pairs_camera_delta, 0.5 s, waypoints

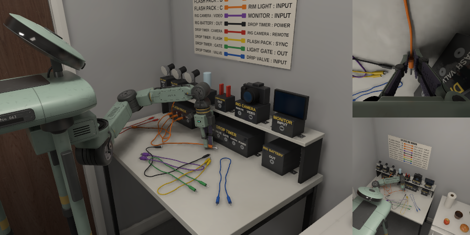R 142 116 1295, 14 94 31, 59 -34 73, 12. Base. Camera 630, -6 -93 -37

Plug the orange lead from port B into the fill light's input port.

position x=-25 y=-105 z=-23 rotation rx=-0.7 ry=-12.6 rz=-5.1 grip=-12
